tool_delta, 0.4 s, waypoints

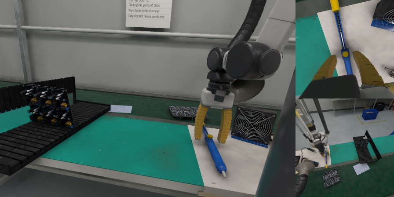R 225 257 469, 0 100 -2, 99 0 -16, 57. Camera 282, 2 26 96, 100 -6 0

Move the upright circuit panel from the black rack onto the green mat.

R492452453506509484497
